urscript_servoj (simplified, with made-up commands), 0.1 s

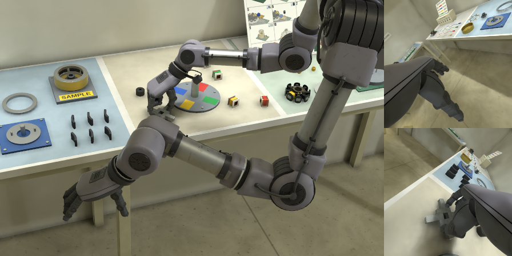R joints 4 6 82 27 -54 -38, 480 -258 18, 0 0 -100, 87 49 0, 24, tips 10 18 124, 23 70 125, 5 44 69, -11 40 61, -27 38 55. L joints 7 14 103 13 -73 3, 518 346 188, 0 0 -100, -100 0 0, 96, tips 15 12 123, 26 -105 124, 5 -106 125, -16 -106 122, -40 -102 103. Torso joints 657. Base. Camera 248 1218 1131, 7 -78 -62, -99 -13 5
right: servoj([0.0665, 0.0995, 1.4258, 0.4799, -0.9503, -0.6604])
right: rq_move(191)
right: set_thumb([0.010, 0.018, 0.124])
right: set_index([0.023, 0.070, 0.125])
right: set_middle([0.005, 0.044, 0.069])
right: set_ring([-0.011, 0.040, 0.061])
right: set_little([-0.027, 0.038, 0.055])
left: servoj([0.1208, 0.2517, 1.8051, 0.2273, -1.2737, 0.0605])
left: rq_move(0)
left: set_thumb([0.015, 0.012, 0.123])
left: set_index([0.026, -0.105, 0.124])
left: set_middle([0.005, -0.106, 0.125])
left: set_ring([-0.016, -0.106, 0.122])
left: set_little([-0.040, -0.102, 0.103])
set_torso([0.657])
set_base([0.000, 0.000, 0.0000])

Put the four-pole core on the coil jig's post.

right: servoj([0.0329, 0.1415, 1.5559, 0.5014, -1.0417, -0.6248])
right: rq_move(230)
right: set_thumb([0.020, 0.054, 0.113])
right: set_index([0.020, 0.036, 0.111])
right: set_middle([0.005, 0.044, 0.066])
right: set_ring([-0.011, 0.041, 0.058])
right: set_little([-0.027, 0.038, 0.053])
left: servoj([0.1204, 0.2489, 1.8052, 0.2254, -1.2734, 0.0601])
set_base([0.000, 0.000, 0.0004])
